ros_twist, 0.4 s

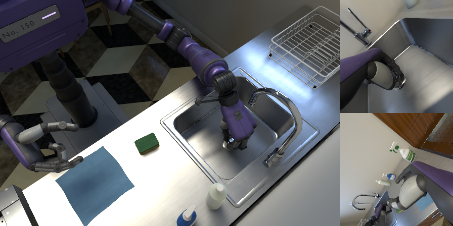R 715 -120 412, 43 90 -7, 81 -42 -40, 54, tips 27 27 218, 27 137 219, 11 76 130, -17 70 116, -37 68 104. L 959 479 34, 0 0 -100, -99 12 0, 11, tips 26 -62 218, 41 -99 220, 11 -100 219, -17 -71 115, -37 -68 104. Camera 1231 -73 1232, -42 30 -85, 62 79 -3

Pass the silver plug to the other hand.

right_twist: {linear: {x: 0.029, y: 0.052, z: -0.003}, angular: {x: -0.14, y: -0.07, z: 0.04}}
right_gripper: {position: 0.054}
right_thumb: {thumb_x: 0.000, thumb_y: 0.000, thumb_z: 0.000}
right_index: {index_x: 0.000, index_y: 0.000, index_z: 0.000}
right_middle: {middle_x: 0.000, middle_y: 0.000, middle_z: 0.000}
right_ring: {ring_x: 0.000, ring_y: 0.000, ring_z: 0.000}
right_little: {little_x: 0.000, little_y: 0.000, little_z: 0.000}
left_twist: {linear: {x: -0.031, y: 0.000, z: 0.032}, angular: {x: 0.00, y: 0.00, z: 0.00}}
left_gripper: {position: 0.000}
left_thumb: {thumb_x: 0.000, thumb_y: -0.018, thumb_z: -0.002}
left_index: {index_x: 0.000, index_y: 0.007, index_z: 0.000}
left_middle: {middle_x: -0.002, middle_y: 0.008, middle_z: -0.002}
left_ring: {ring_x: 0.000, ring_y: -0.002, ring_z: -0.021}
left_little: {little_x: 0.002, little_y: -0.005, little_z: -0.016}
